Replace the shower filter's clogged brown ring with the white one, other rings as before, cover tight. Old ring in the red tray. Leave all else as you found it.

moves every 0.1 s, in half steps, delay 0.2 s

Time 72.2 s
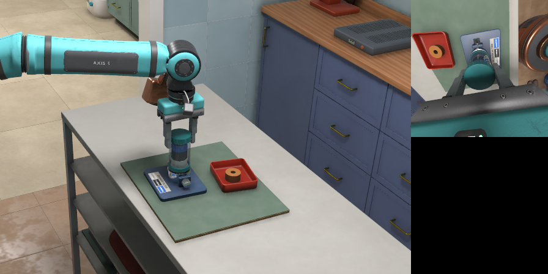C529 R488724638500600500410500456057

R498498499500622500504
R498498499500632500500
R498498499500634500500
R498498499500636500500
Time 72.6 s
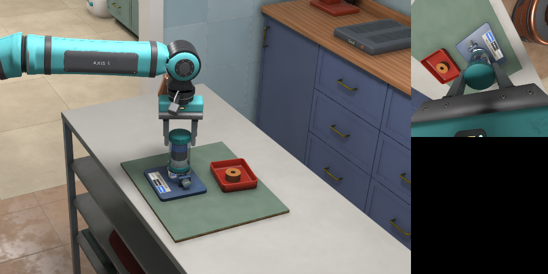C529 R488725638500600500400500504057

R498498499500636500500
R498498499500636500500
R498498499500636500500
R498498499500636500500
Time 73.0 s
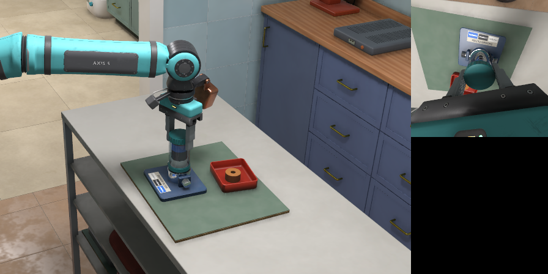C529 R488725638500600500434500575057

R498498499500636500500
R498498499500636500500
R498498499500638500500
R499498497500638500500
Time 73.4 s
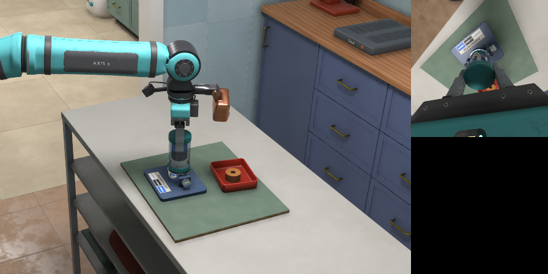C529 R488725638500600500518500598057

R499498497500636500500
R499498497500636500500
R499498497500636500500
R499498497500636500500
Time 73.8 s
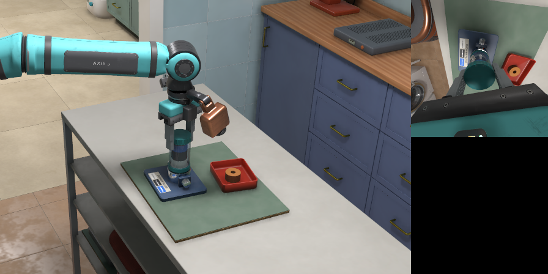C529 R488725638500600500578500562057

R499498497500636500500
R499498497500636500500
R497498497500636500500
R497498497500630500500
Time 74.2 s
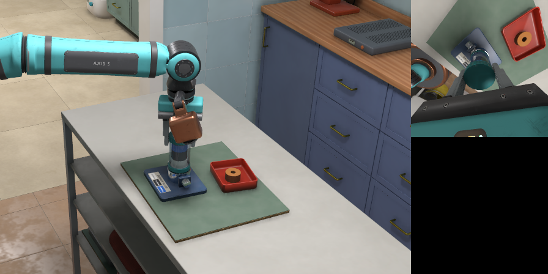C529 R488725638500600500599500487057

R497498497500612500500
R497496497500572500500
R496496499500536500500
hold
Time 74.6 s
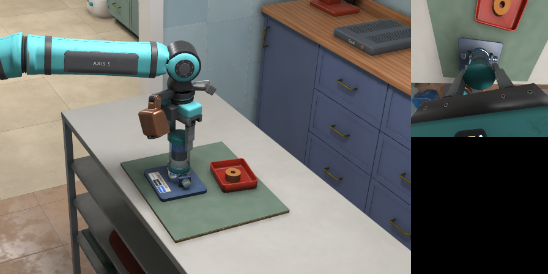C529 R488725638500600500562500422057

hold
hold
R497496497500486500518
R497496497500466500500
